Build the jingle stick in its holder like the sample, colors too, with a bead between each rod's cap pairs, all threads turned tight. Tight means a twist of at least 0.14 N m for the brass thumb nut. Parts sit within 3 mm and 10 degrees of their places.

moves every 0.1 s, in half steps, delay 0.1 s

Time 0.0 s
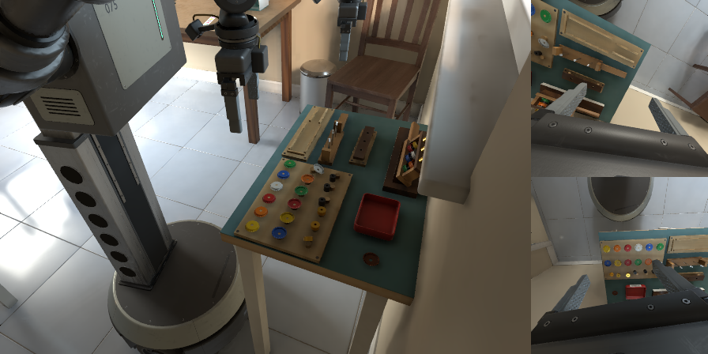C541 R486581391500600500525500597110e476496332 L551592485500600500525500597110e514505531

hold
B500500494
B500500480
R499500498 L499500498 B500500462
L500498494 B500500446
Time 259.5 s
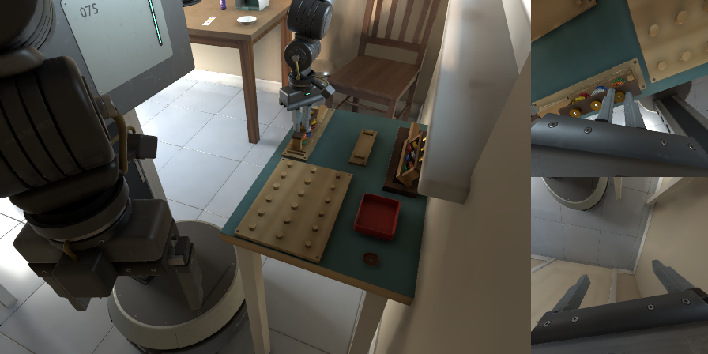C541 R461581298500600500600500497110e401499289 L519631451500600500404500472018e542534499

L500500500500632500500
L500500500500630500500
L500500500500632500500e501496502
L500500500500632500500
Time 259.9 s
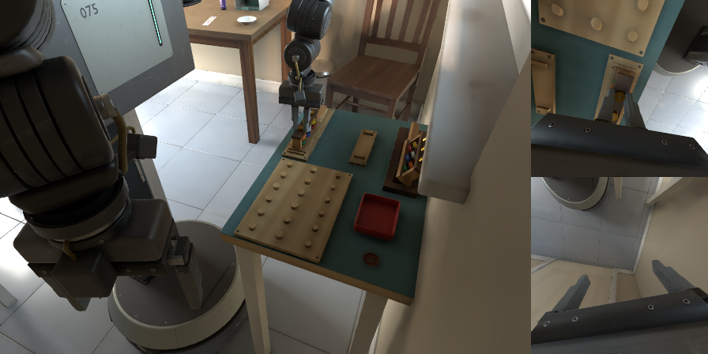C541 R461581298500600500600500497110e401499289 L519631451500600500417500556018e542534499

L500500500500630500500
L500500500500632500500e500498500
L500500500500624500510
L500500500500580500509
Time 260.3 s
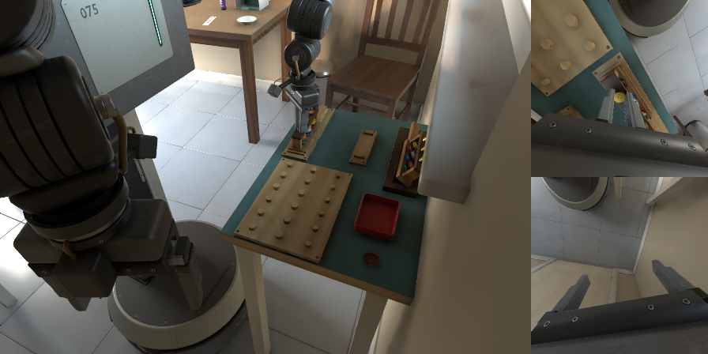C541 R461581298500600500600500497110e401499289 L519631451500600500479500598018e542534499

L500498500500524500500
L501500502500454500500
L501500502500404500500
L500500500500376500500e500500500
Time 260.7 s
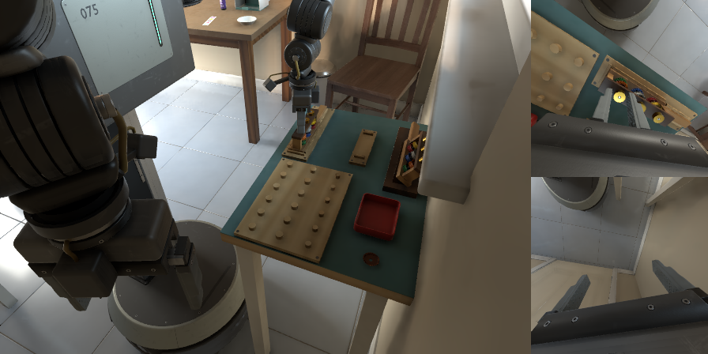C541 R461581298500600500600500497110e401499289 L519631451500600500494500600027e542534499

L500498500500370500500
L500498500500370500500e499494498
L498500501500370500500
L500500500500370500500
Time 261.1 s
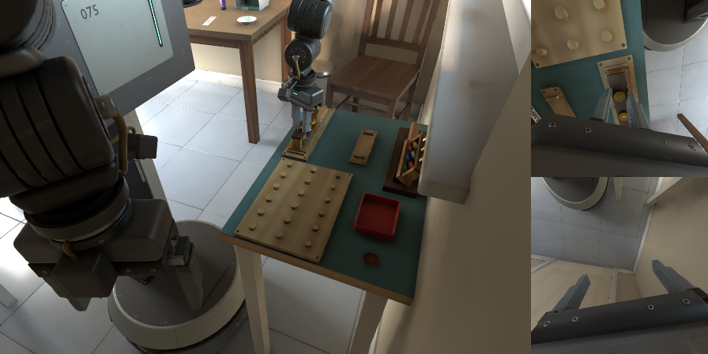C541 R461581298500600500600500497110e401499289 L519631451500600500421500561027e542534499

L500500500500368500500e500496496
L500500500500370500500
L500500500500370500500
L498502501500368500500
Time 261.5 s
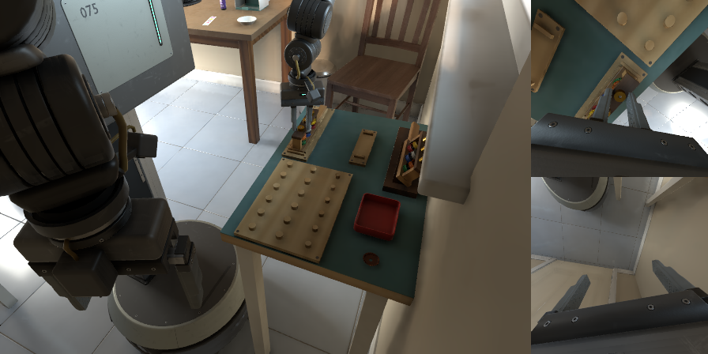C541 R461581298500600500600500497110e402499289 L519631451500600500402500479027e542534499

L500500500500368500500e499498498
L500498500500370500500
L500498500500370500500
L498498501500370500500
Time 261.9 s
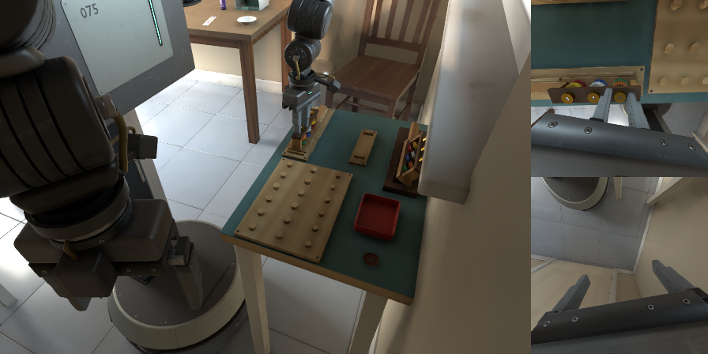C541 R461581298500600500600500497110e401499289 L519631451500600500453500412027e542534499

L500500500500368500500e500498500
L500500500500368500500
L500500500500370500500
L500500500500368500500e500496496
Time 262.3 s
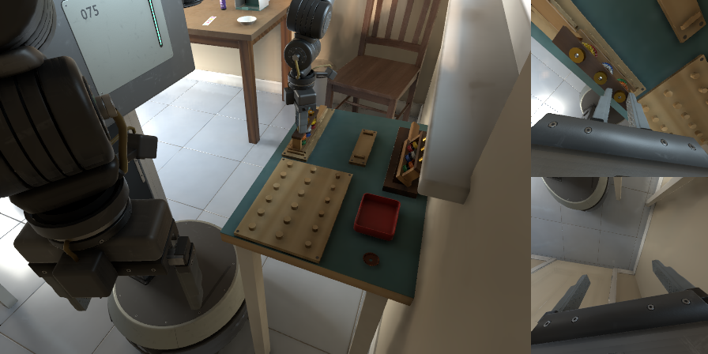C541 R461581298500600500600500497110e401499289 L519631451500600500538500407027e542534499

L500500500500370500500
L500500500500370500500
L498500501500370500500
L500500500500368500500
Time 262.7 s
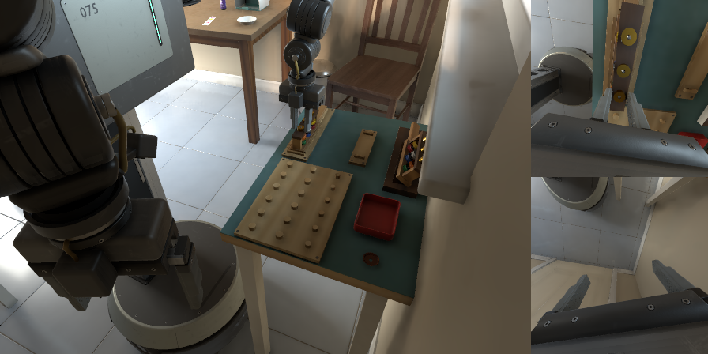C541 R461581298500600500600500497110e402499289 L519631451500600500591500459027e542533499

L500500500500368500500e501498502
L500500500498368501500
L500498500500378500485
L500498500500418500500e500496496
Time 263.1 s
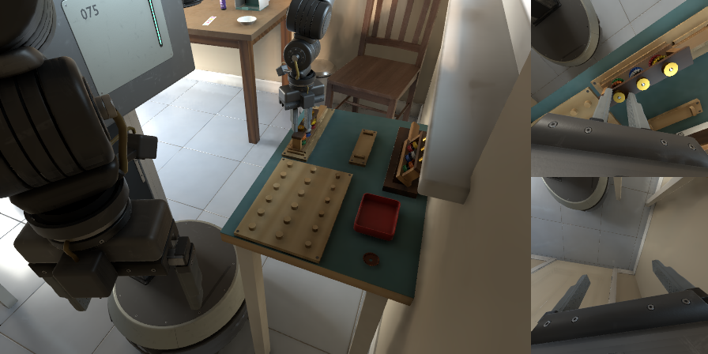C541 R461581298500600500600500497110e401499289 L519631451500600500585500553027e542534499

L500500500500462500500
hold
hold
L498500501500500500493
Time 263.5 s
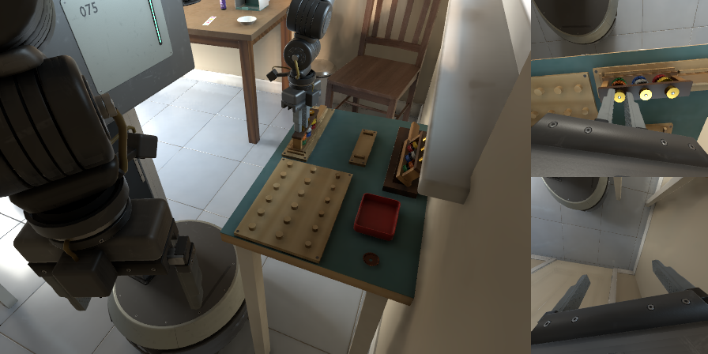C541 R461581298500600500600500497110e402499289 L519631451501600500568500573018e542533499

L498500501500500500504
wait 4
L500500500501546502500
L500500500501594502500
L500500500500624500500e499498498
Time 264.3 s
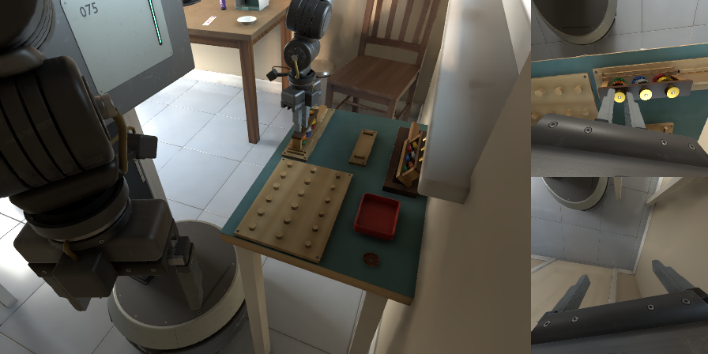C541 R461581298500600500600500497110e401499289 L519631451500600500580500560018e542534499

L500500500500626500500
L500500500500628500500
L500500500500626500500
L500500500500628500500e500500500
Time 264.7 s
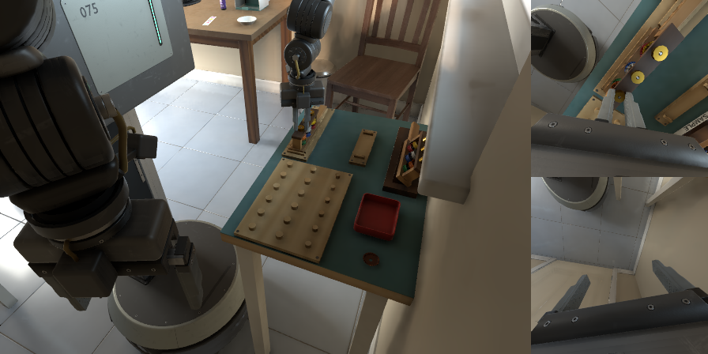C541 R461581298500600500600500497110e401499289 L519631451500600500598500480018e542534499

L500500500500626500500
L500500500500626500500
L500500500500626500500e500500500
L500500500500626500500
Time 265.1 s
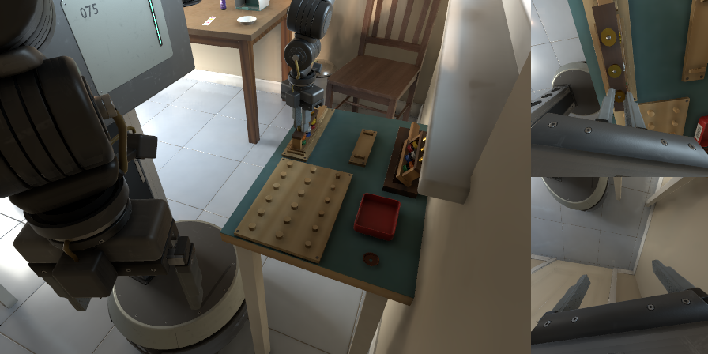C541 R461581298500600500600500497110e401499289 L519631451500600500560500420018e542534499

L498502501500628500500e500498500
L498500501500628500500
L498500501500626500500e500498500
L500502500500626500500
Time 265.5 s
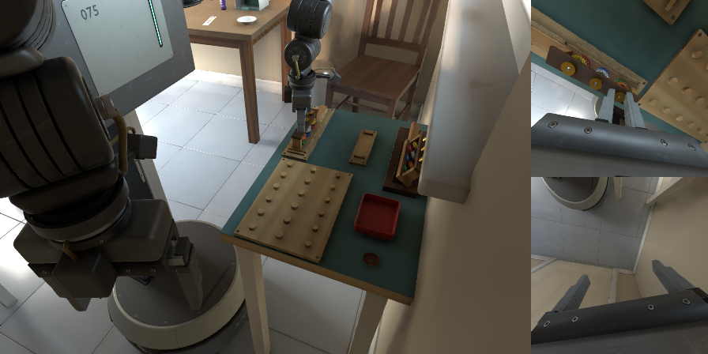C541 R461581298500600500600500497110e401499289 L519631451500600500469500405018e542534499

L500502500500622500500
L500502500500600500500e501500502
L500500500500578500500
L501500502500562500500
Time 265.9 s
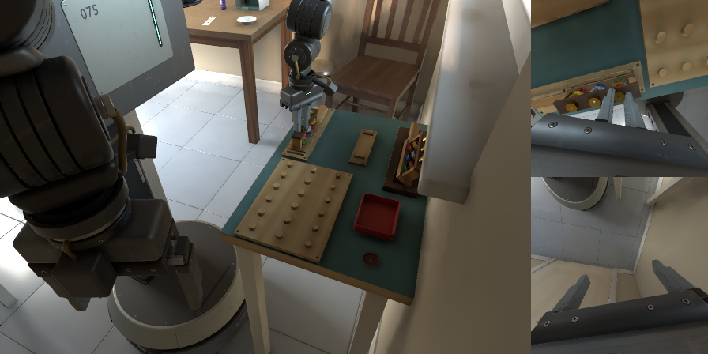C541 R461581298500600500600500497110e401499289 L519631451500600500413500451018e542534499

L501500502500558500500
L501500502500558500500
L500500500500558500500e500494496
L500500500500558500500
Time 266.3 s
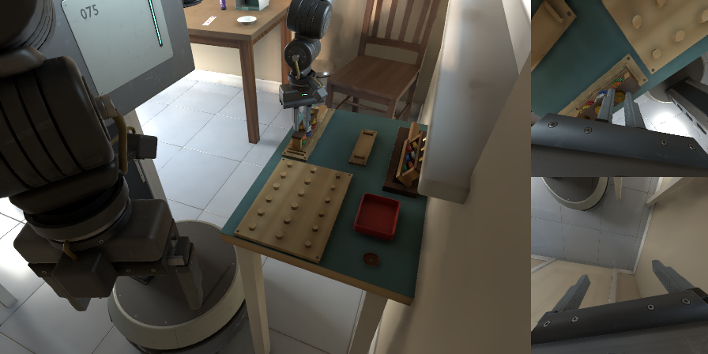C541 R461581298500600500600500497110e401499289 L519631451500600500401500483018e542534499

L500500500500558500500
L498500501500556500500
L498500501500556500500
L498500501500558500500
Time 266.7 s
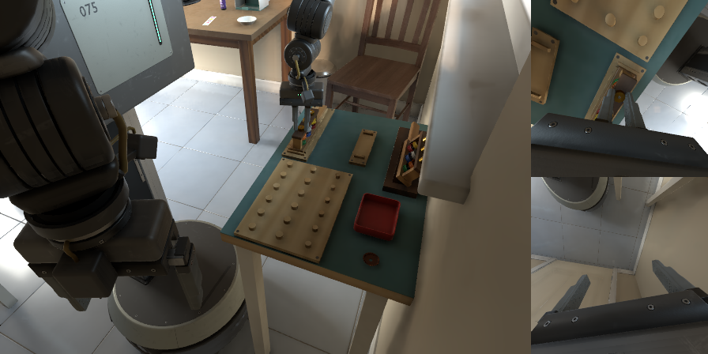C541 R461581298500600500600500497110e402499289 L519631451500600500402500522018e542533499

L500500500500556500500
L500500500500544500500
L500500500500500500500
hold
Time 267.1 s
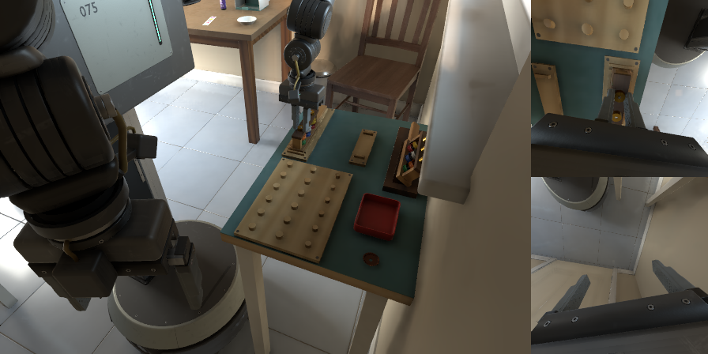C541 R461581298500600500600500497110e402499289 L519631451500600500416500555018e542534499

hold
hold
hold
L500500500500502500500
L500500500500512500500
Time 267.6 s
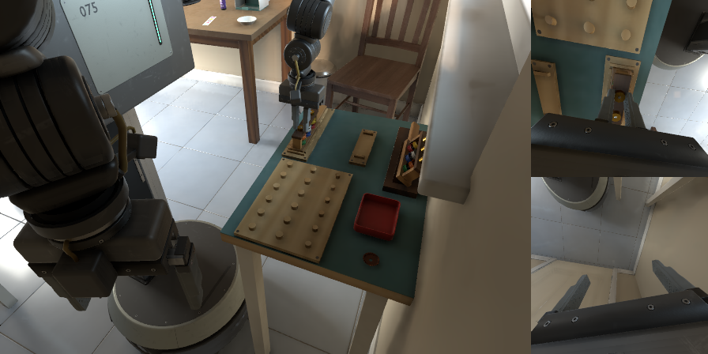C541 R461581298500600500600500497110e402499289 L519631451500600500412500548018e542534499

L500500500500524500500
L500500500500522500500
hold
hold
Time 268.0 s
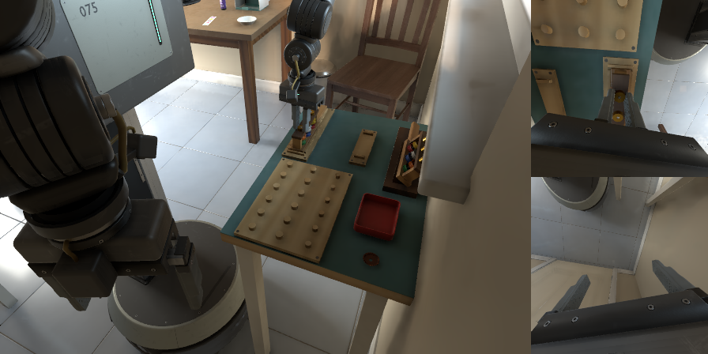C541 R461581298500600500600500497110e402499289 L519631451500600500418500558018e542534499

hold
L500500500500502500512
hold
hold
hold
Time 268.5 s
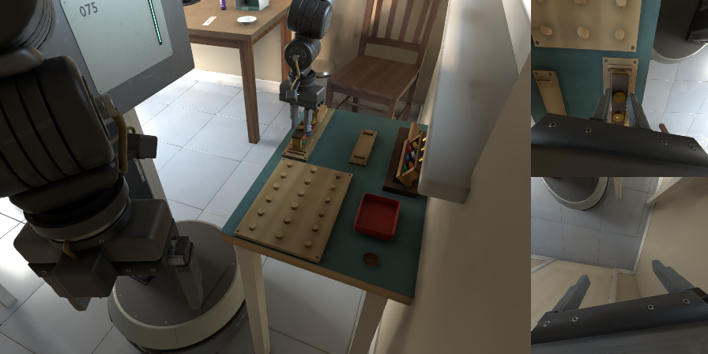C541 R461581298500600500600500497110e402499289 L519631451500600500419500558030e542534499

hold
hold
L498484501500500500503
L498468501500500500509
L499444503
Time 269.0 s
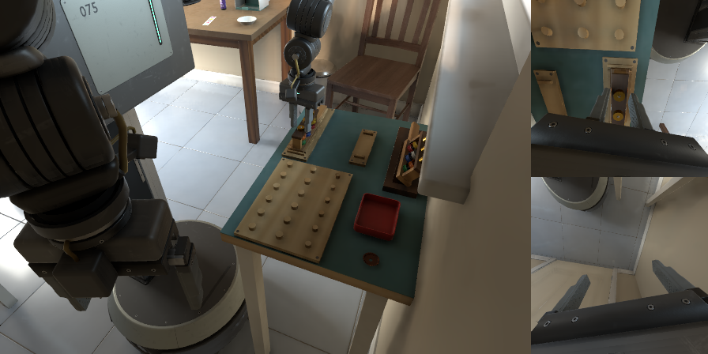C541 R461581298500600500600500497110e402499289 L518630451500600500419500558039e542534500

L498430507500500500517e489440515
L496418517
L489416528500500500519
L486422535e473436547
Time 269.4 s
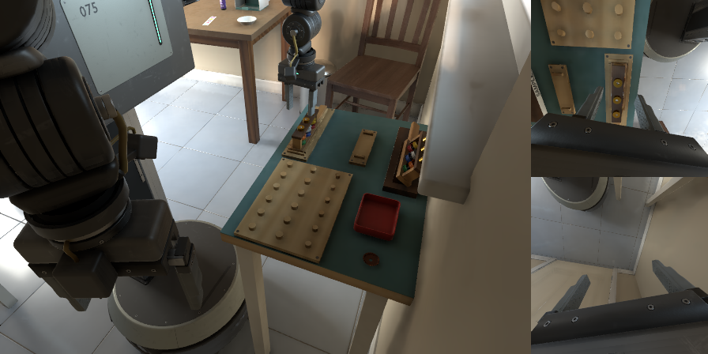C541 R461581298500600500600500497110e402499289 L518614454500600499419500558070e539521505

L484430538502500499510e465408537
L485448527501502502500e449368502
L492462518501500502500e438346472
L497470514503498501500e441372467
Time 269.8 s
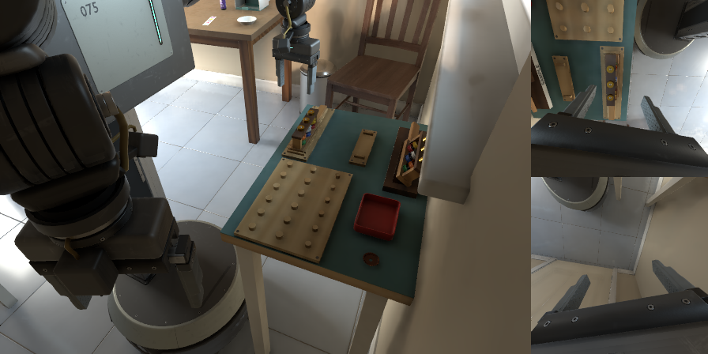C541 R461581298500600500600500497110e402499289 L515603459500600500419500559080e530498507

L500478511503498501500e459424481
L498490507e483470494
hold
hold
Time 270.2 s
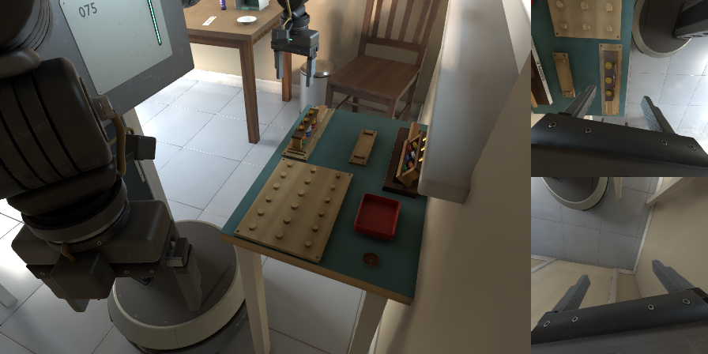C541 R461581298500600500600500497110e402499289 L515600461499600501419499558080e525488505

hold
hold
hold
hold
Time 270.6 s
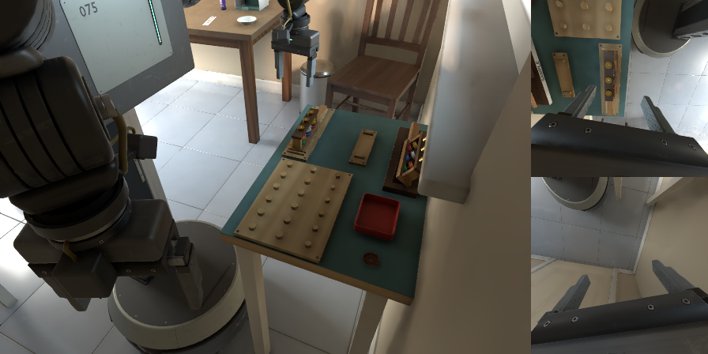C541 R461581298500600500600500497110e402499289 L515600461499600501419499558080e525489505

hold
hold
hold
hold
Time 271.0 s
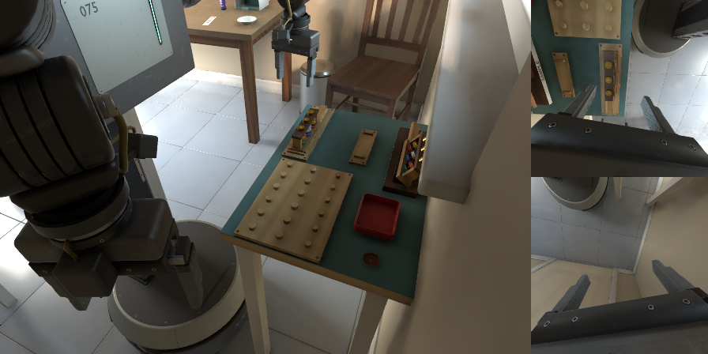C541 R461581298500600500600500497110e402499289 L515600461499600501419499558080e525489505

hold
hold
hold
hold
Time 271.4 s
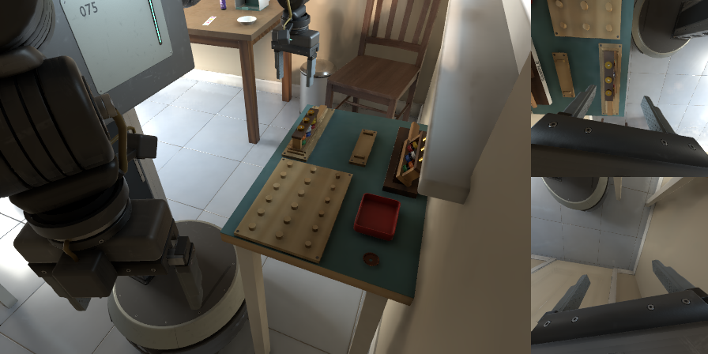C541 R461581298500600500600500497110e402499289 L515600461499600501419499558080e525489505

hold
hold
hold
hold
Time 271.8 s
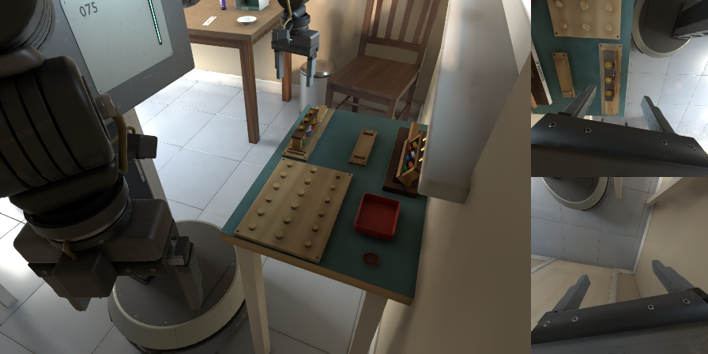C541 R461581298500600500600500497110e402499289 L515600461499600501419499558080e525489505

done
